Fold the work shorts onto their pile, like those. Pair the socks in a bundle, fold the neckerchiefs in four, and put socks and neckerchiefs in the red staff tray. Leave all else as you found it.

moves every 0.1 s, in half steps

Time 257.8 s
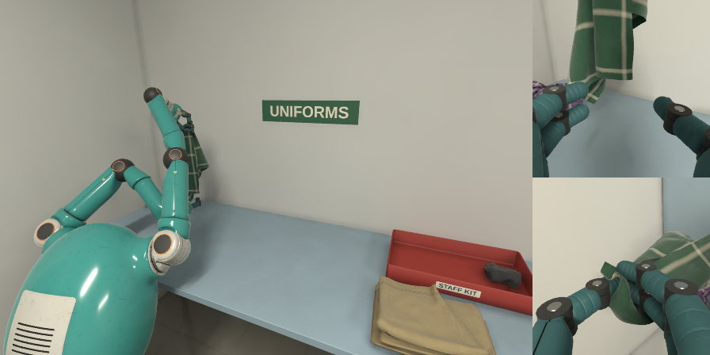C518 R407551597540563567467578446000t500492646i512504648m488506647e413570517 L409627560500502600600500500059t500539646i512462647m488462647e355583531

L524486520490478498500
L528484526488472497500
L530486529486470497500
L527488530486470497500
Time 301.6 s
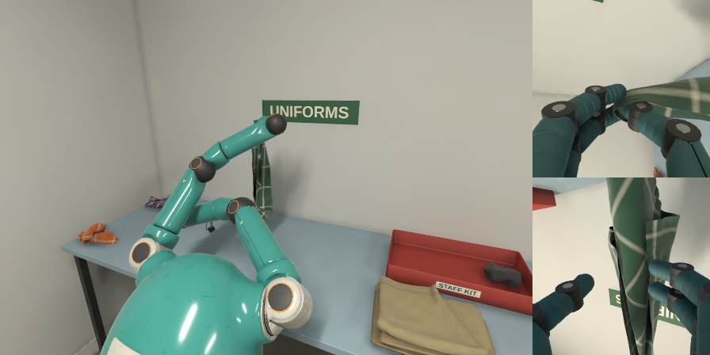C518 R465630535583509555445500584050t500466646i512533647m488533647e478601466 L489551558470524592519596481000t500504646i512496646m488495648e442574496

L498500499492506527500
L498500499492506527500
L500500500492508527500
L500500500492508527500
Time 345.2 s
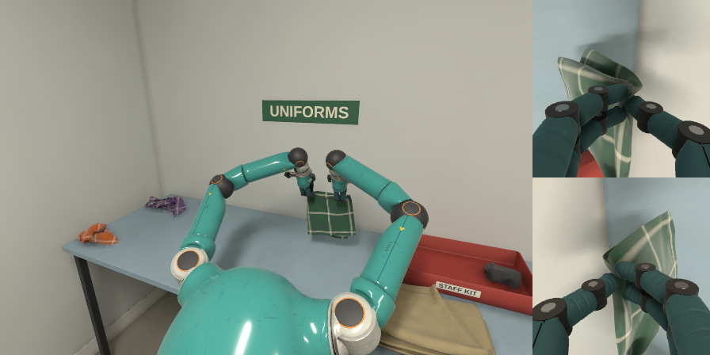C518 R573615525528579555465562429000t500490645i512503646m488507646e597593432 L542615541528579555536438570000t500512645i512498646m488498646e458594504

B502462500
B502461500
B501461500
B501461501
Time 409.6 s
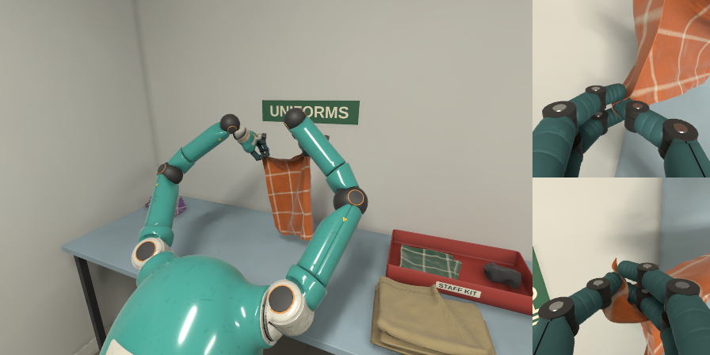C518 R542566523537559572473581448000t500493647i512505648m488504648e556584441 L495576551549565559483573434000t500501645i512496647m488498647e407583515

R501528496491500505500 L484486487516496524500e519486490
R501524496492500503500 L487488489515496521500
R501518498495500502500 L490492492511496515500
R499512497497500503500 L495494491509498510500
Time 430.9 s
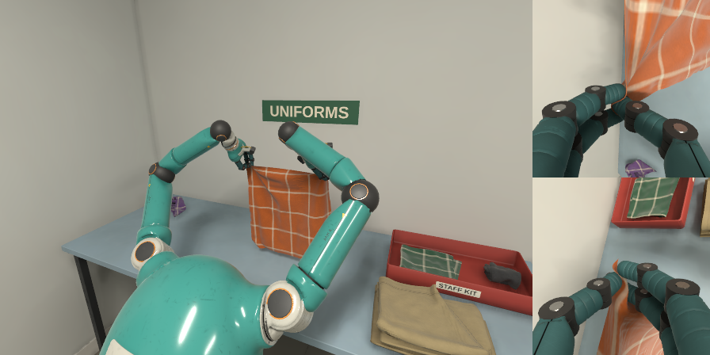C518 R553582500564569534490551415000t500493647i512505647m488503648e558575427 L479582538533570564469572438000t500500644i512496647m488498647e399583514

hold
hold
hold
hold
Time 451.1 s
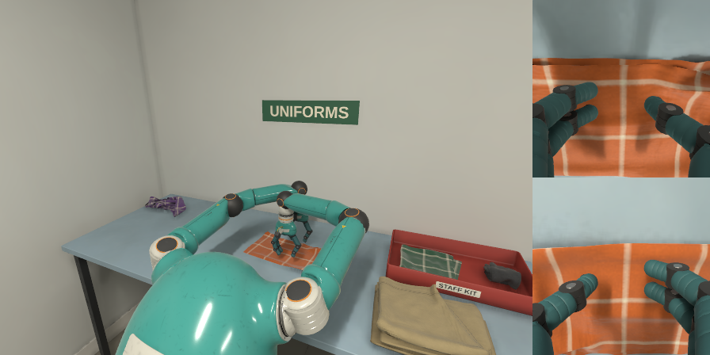C518 R515672515500600500411500546042t500469645i512529646m488529647e566611460 L532672547500600501583500445042t500530646i512471647m488471646e462620521

R490512505499514502500 L504512495499490502500
hold
hold
hold
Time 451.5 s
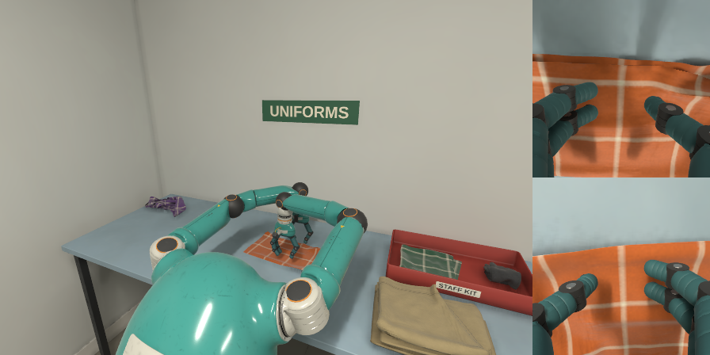C518 R514674516500600500414500552042t500469645i512529646m488529647e565611461 L532674547499600500586501449042t500530646i512471647m488471646e463621521

R497522501 L499520497499500497500
R495542502 L497540497
R495534502501500498500 L496532500
L497510501
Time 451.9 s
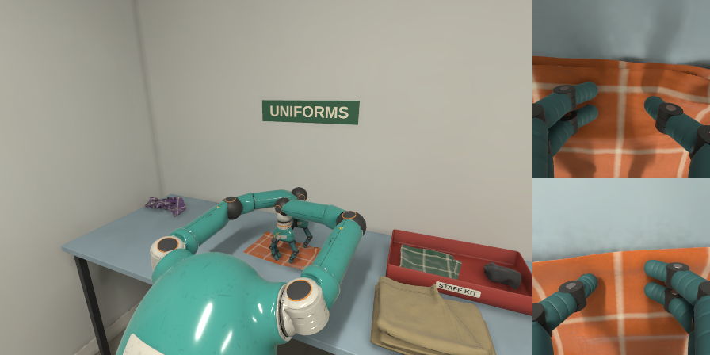C518 R513679516500600500414500551042t500469645i512529646m488529647e565614462 L532679547500600500586500449042t500530646i512471647m488471646e461623522

hold
hold
hold
R500504500 L500504500
R500506500 L501506498
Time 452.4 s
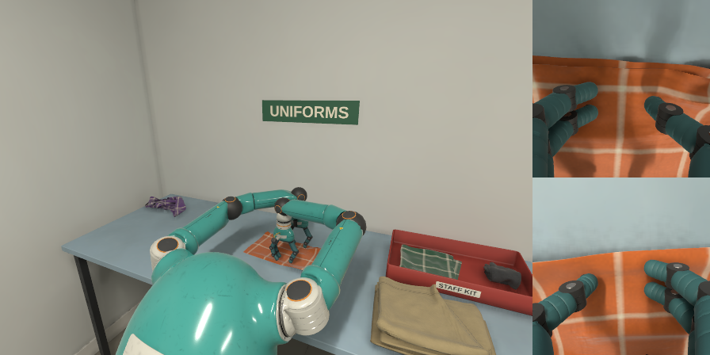C518 R513680516500600500414500551042t500469645i512529646m488529647e565614462 L532679546501600500586499449042t500530646i512471647m488471646e460624523

R500506500 L500506500
R500506500 L500506500
R500508500 L500508500
R500508500 L500508500
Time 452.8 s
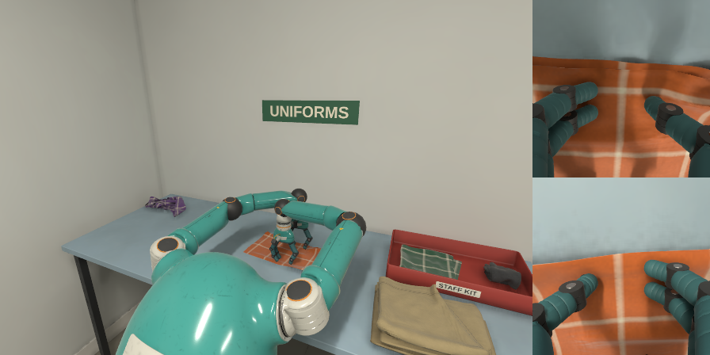C518 R513681516500600500414500552042t500469645i512529646m488529647e565615463 L532681546501600500586499449042t500530646i512471647m488471646e460624523

R500506500 L500508500
R500506500
L502508501
hold
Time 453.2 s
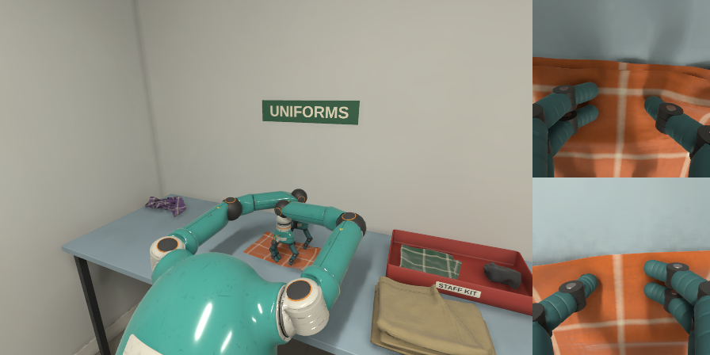C518 R513682516500600501414500552042t500469646i512528646m488529646e565615463 L532681546500600500586500449042t500530646i512471646m488471646e461624523

R502504501 L500508500m500500501
Rt500501500
hold
Rt500504500i500497500m500496500 Lt500495500i500504501m500504501
Rt500505500i500496500 Li500504500m500505500
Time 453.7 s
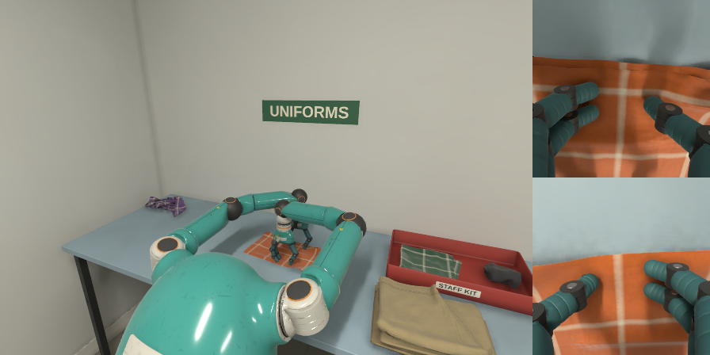C518 R513682516500600500414500551040t500471645i512528646m488528646e565615463 L531681547500600500586500449039t500528646i512472647m488472647e461624523

R502506501t500505500m500495500 Lt500494500i500505500
Rt500505500i500496500m500496500 Lt500494500i500505500m500505500
Rt500505500i500496500m500496500 Lt500494500m500505500
Rt500505500i500496500m500496500 Lt500494499i500504500
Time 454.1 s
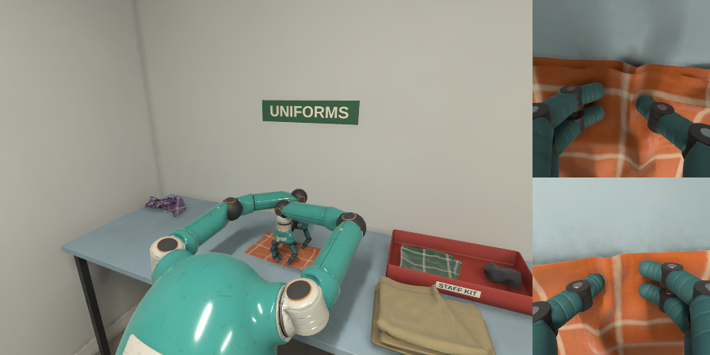C518 R513682516501600500414500551029t500477645i512523646m488523646e565615463 L532681546500600500586500449027t500521646i512477646m488478646e461624523

R500508500t500505500i500496500m500496500 Lt500494499i500504500m500504500
Rt500505500i500496500m500496500 Lt500495500i500504501m500504501
R500506500t500504500m500496500 Lt500496500i500504500m500504500
Rt500504500i500497500m500496500 Lt500496500i500504500m500504500
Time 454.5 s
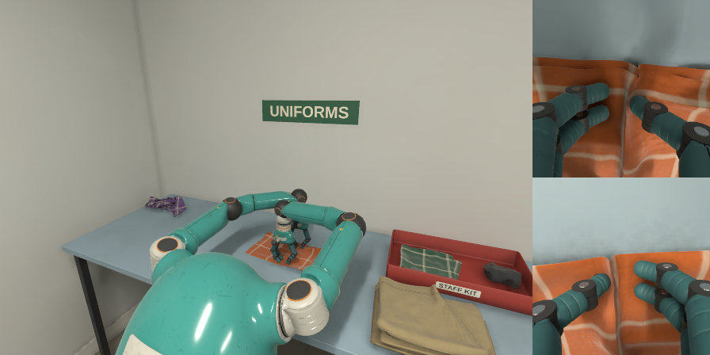C518 R513682516501600500414500552020t500482645i512519646m488519646e565615463 L531681546500600500586500449017t500516645i512481646m488482646e461624523

Rt500504501i500497501m500496501 Lt500495500i500504500m500505500
Rt500504501i500497501m500496501
Rt500504500i500496500m500496500 Lt500496500i500504500m500504500
R502508501t500505500i500495500m500495500 Lt500495500m500504500
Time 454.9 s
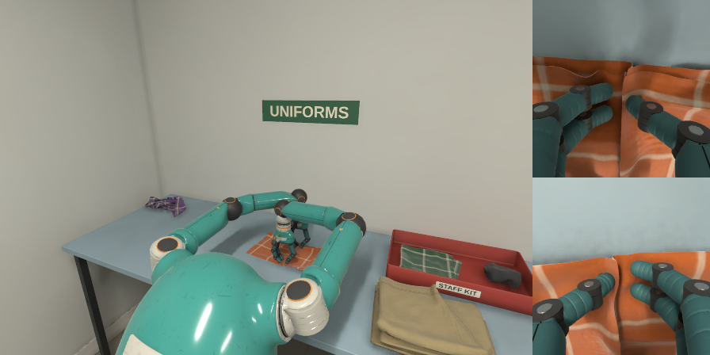C518 R513682516501600501414500551014t500486646i512517647m488516647e565615463 L532681546501600500586500449011t500513646i512484646m488485646e461624523

Rt500506500i500495500m500494500 Lt500495500i500504500m500504500
Ri500495500 Lt500494499i500504500m500505500
Rt500505500i500495500m500494500 Lt500500499m500501500
R500506500t500506500i500495500m500494500 Li500504500m500499500
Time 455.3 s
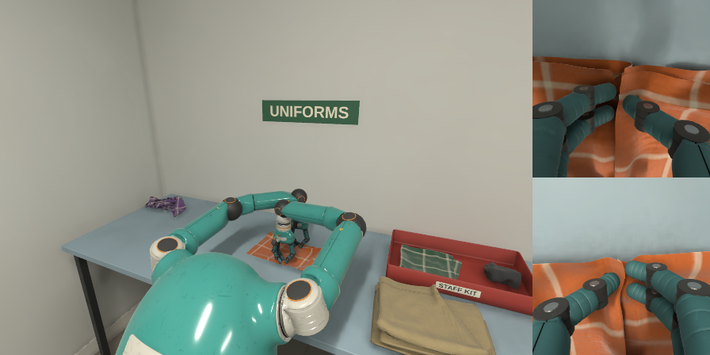C518 R513681516501600501414500551004t500490646i512511647m488512647e565615463 L532681546501600500586499449006t500511646i512488646m488486647e461624523

Rt500501500i500495500m500493500 Li500504500
Rt500500499i500494500m500493499 Li500504500
Ri500493499m500497498 Li500504500
Ri500493499 Li500504500
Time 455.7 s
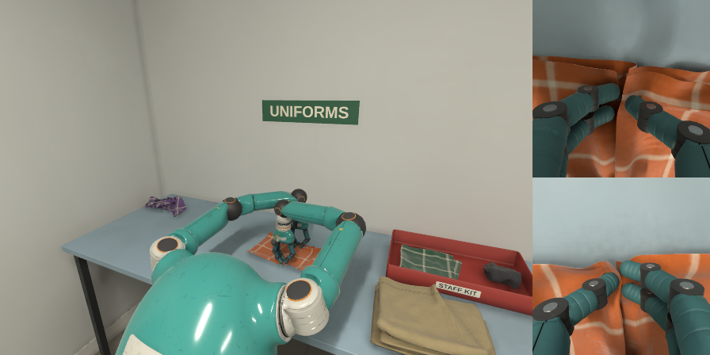C518 R513681516501600501414500551001t500489646i512507647m488507647e565615463 L531681546501600500586499449007t500512645i512490646m488486646e461624523

Ri500493499 Li500504500
Rt500502499i500498499m500499500 Li500504500
Rt500507497i500496497m500495498 Li500504500
Rt500512495i500493496m500491497 Li500505500
Rt500514493i500490495m500489495 Lt500497499i500501500m500502500
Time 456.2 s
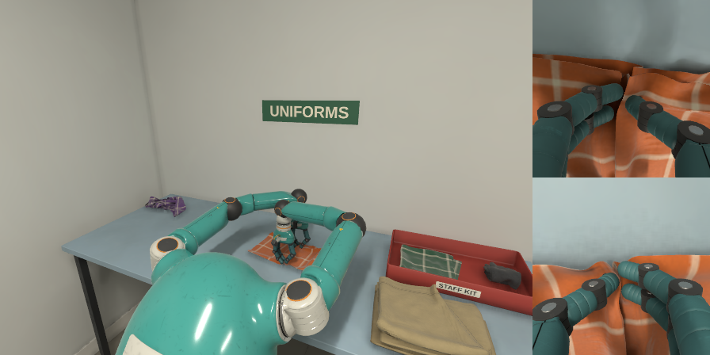C518 R513682516501600500414500552000t500490645i512505646m488507646e565615463 L532681546501600500586499449005t500513646i512494647m488486646e460624523

R502506501m500490496 Lt500492497i500505498m500506498
R502508501t500513494 Lt500487495i500508496m500509497
Lt500487494i500509496m500509497
L500506500
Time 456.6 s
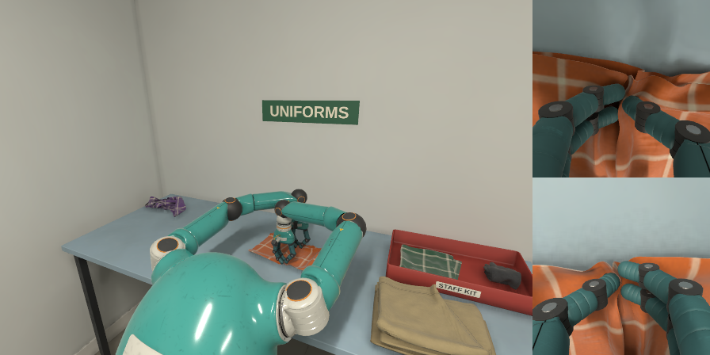C518 R513682516500600500414500551000t500490645i512505646m488507646e565615463 L532681546501600500586499449000t500510645i512495646m488491645e460625523

R500506500 Lt500488495
L499508502
hold
R500508500 Lm500505498
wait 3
R500506500
hold
hold
R500508500
hold
hold
R500506500
hold
hold
R500508500
hold
hold
R500506500
hold
hold
R500492500499498502500 L499494502
R501476498 L497478501
R501454496500496500500 L498456499499498502500i500509496
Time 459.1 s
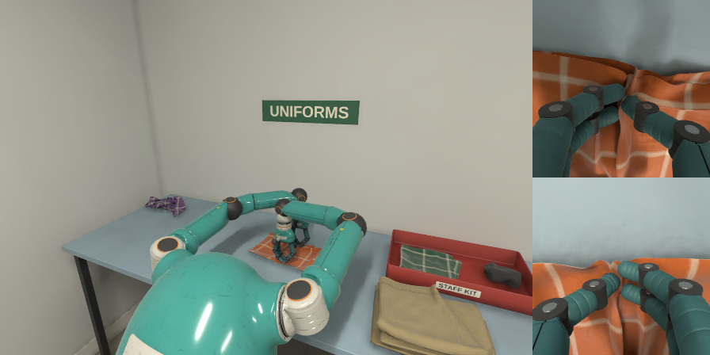C518 R513680516500600500414500551000t500490645i512505646m488506646e565615462 L532679546501600500586499449000t500509645i512495646m488491645e461624523

R500440494500496500500 L498440499500496500500m500506498
R500434496500496500500 L498434499502494501500
R501434496500494500500e495466491 L495436502501494503500
R504434495497494501500e495466490 L496436500499496502500
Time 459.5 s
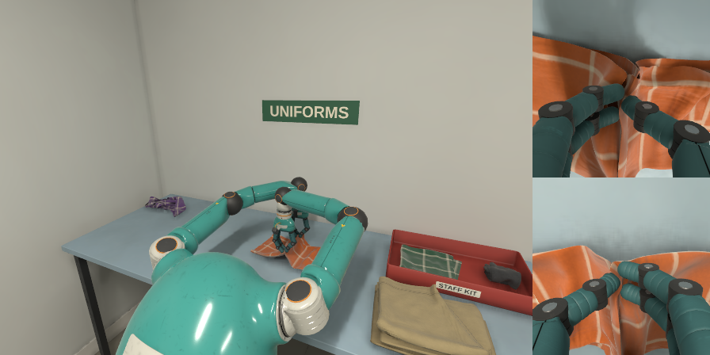C518 R513666515500600500412500547000t500490645i512505646m488506646e565608460 L531666546500600500588500452000t500509645i512495646m488492645e462617521

R506434496498494499500e494464489 L496434500500494500500
R506434496503488497500 L493434502505488498500i500510496
R507434494509482495500 L490436503509482495500
R511436494510478491500 L486436503509478493500
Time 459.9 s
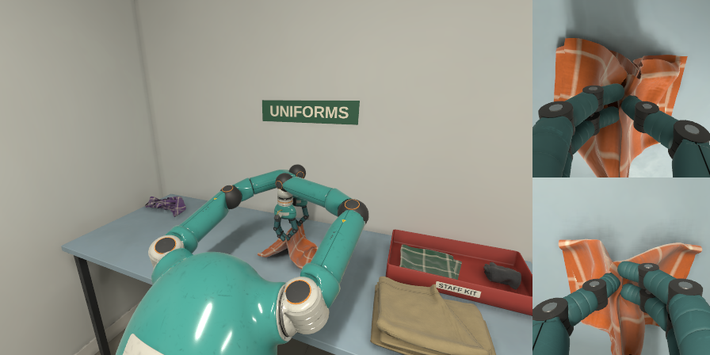C518 R515651514502600503408500540000t500490645i512505646m488506646e564601457 L529652547502600503592500460000t500509645i512494646m488492645e460609519

R513436494512476492500 L484436502512476492500
R516438493513474490500 L481438503513474490500
R516440493513474490500 L481440505513474490500
R517448496511472489500 L481448505513472490500
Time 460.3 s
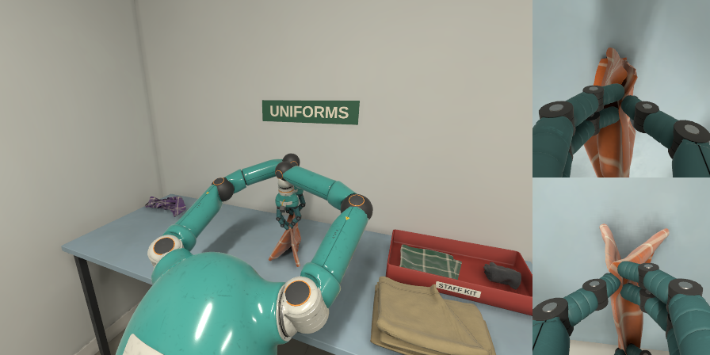C518 R518638513507599513402504522000t500490645i512505646m488506646e565595453 L526638548507599513597496478000t500509645i512495646m488492645e453601520

R517458496511472489500e510478476 L483458506511472489500
R518468498510472487500 L484468507509472488500
R519472501506472485500 L483472506507470488500
R519476505506472485500 L483476506506470485500
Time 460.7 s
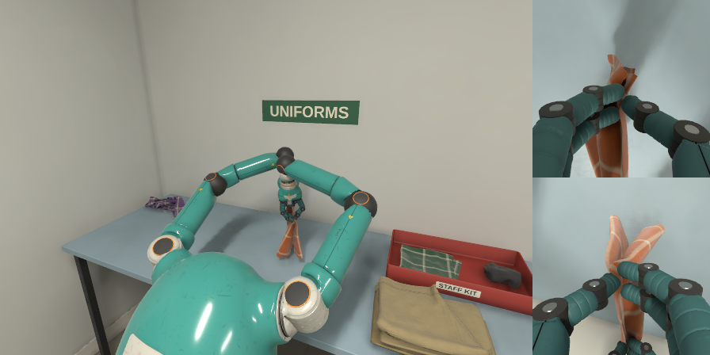C518 R522631513512597521401511503000t500490645i512505646m488506646e566592449 L523631549512597521599489496000t500509645i512494646m488492645e446597521

R522476509506472485500 L484478509506472485500
R524480510506470485500 L484480507506472485500
R525482512506470485500 L484480507506472485500
R524484516506472485500 L484482507506470485500
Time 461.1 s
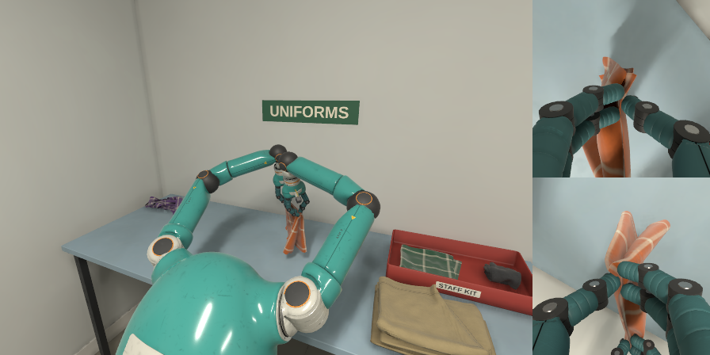C518 R527626515517594529404523482000t500491645i512505646m488507646e568591447 L519626550517594529596477517000t500509645i512494646m488492645e439595523

R525484518506472485500 L486486508505470487500t500488495
R524486520506472485500 L487488506505472487500
R524488520506472485500e508498490 L489488506506472485500
R524488522506472485500e506496490 L490488505504472484500t500488494
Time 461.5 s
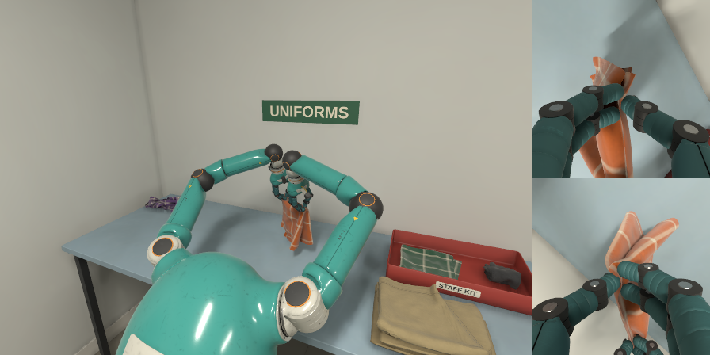C518 R532622520520591537413534464000t500491645i512505646m488507646e570591446 L517622552520591537587466535000t500508645i512494647m488492645e434593523

R521488523504472484500 L490490505504472484500i500511495m500506498
R522490526503472482500 L491490505503472482500e479490498
R521492528502474479500 L493490506501472481500
R522492530502474479500 L495490507501474481500
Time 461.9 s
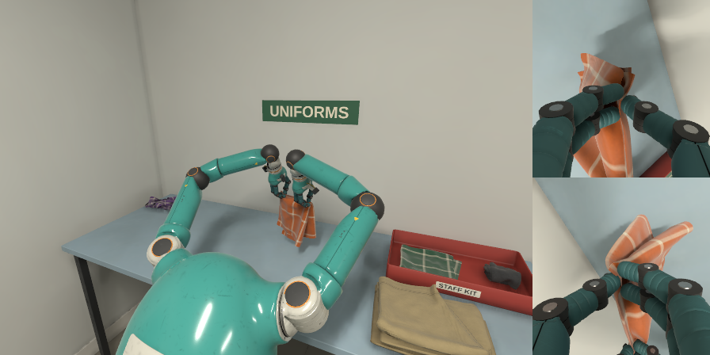C518 R537620526524587544430547446000t500491645i512505646m488506646e570591446 L515619553524586544570453554000t500508645i512494647m488492645e430591523

R523492535501474481500 L496492509501474481500
R526494538501474481500 L498494510501474481500
R525494540504474480500 L498494510501474481500
R522494537503476482500 L500496511501476481500
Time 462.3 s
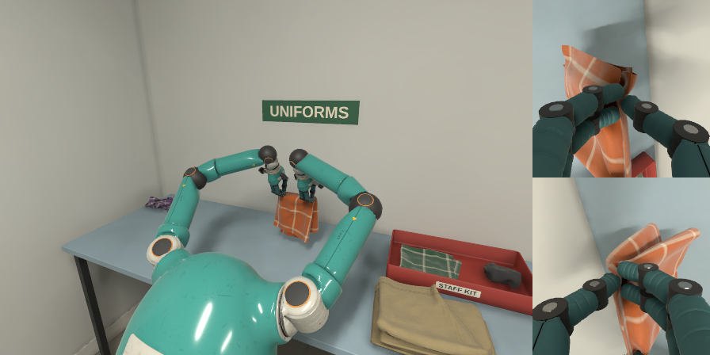C518 R543618534527582550450556434000t500491645i512505646m488506646e569592447 L514618555527582550551444565000t500508645i512494647m488492645e427591523

R520496531501480486500 L501496509501480486500
R516498526503486488500 L500498506502484490500
R512500518501490492500 L500498504501490492500
R507500509 L499500502500494496500
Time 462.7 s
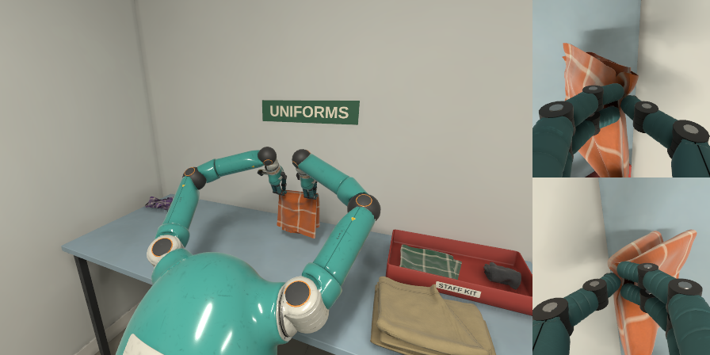C518 R546617540528579554464561429000t500491645i512505646m488506646e569594449 L515617557528579554537439570000t500508645i512494647m488492645e427592524

hold
hold
hold
hold
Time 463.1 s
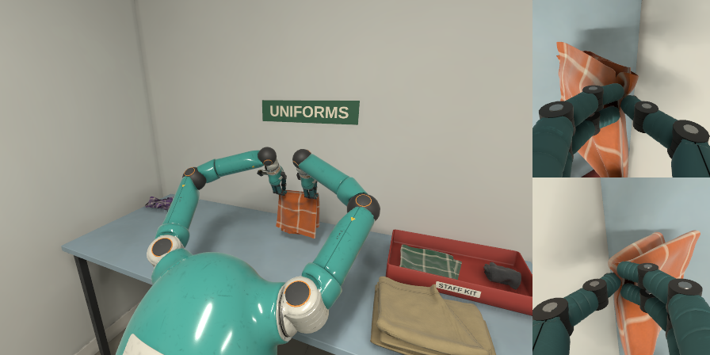C518 R546617541527579554464561429000t500491645i512505646m488506646e569594449 L515617557528579554536439571000t500508645i512494647m488492645e427592524

hold
hold
hold
hold
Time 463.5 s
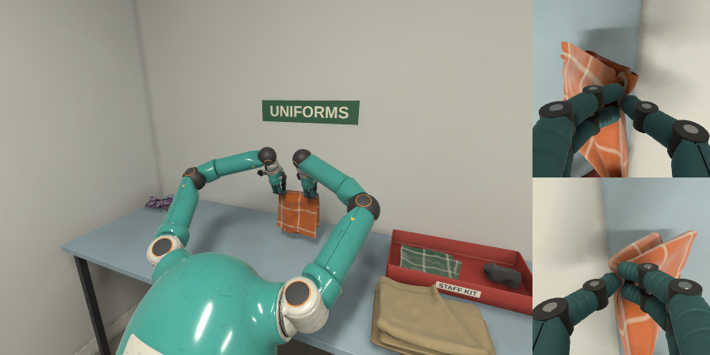C518 R546617541527579554464561429000t500491645i512505646m488506646e569594449 L515617557528579554536439571000t500508645i512494647m488492645e427592524

hold
hold
hold
hold
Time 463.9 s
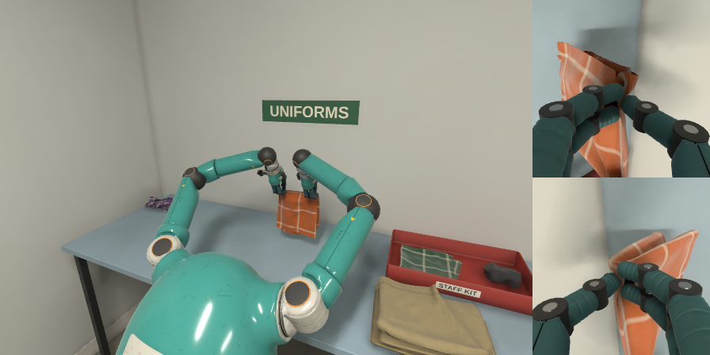C518 R546617541527579554464561429000t500491645i512505646m488506646e569594449 L515617557528579554536439571000t500508645i512494647m488492645e427592524

hold
hold
hold
hold
hold
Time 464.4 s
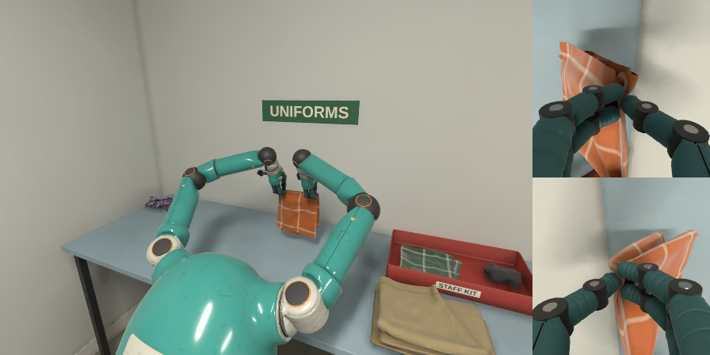C518 R546617541527579554464561429000t500491645i512505646m488506646e569594449 L515617557528579554536439571000t500508645i512494647m488492645e427592524

hold
hold
hold
R505484510505502498500 L504484512504502500500
R511466521509502495500 L512468524508502497500
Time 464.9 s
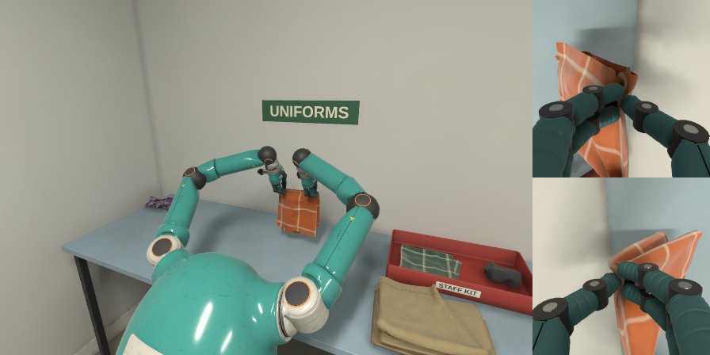C518 R547615543529578556465563431000t500491645i512505646m488506646e568593449 L515615558528578556536437569000t500508645i512494647m488492645e427591523

R513460527510502495500 L515460527509500495500
R513464527510502497500e487488501 L516464526508500497500
R509476516 L509476516507500498500
R502490505503500499500
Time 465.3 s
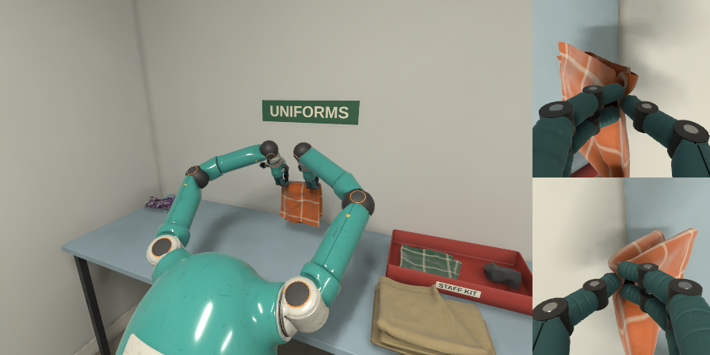C518 R549609547530574560466567434000t500491645i512505646m488506646e565591450 L518609563530575559534433566000t500508645i512494647m488492645e430590522

hold
L500500500
hold
hold
